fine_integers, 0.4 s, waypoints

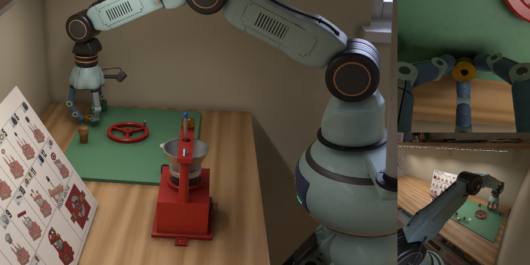R 617 -167 27, -1 0 -100, 40 92 0, 24, tips 0 -19 146, 17 11 146, -18 10 146. Base. Camera 312 1267 692, 0 -90 -44, -100 -3 4
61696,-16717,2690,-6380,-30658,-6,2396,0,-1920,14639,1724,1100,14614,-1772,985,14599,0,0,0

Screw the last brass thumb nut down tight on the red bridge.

59543,-10769,6690,-2789,-31217,14,913,0,-1107,14294,801,501,14179,-909,478,14173,41,-34,3
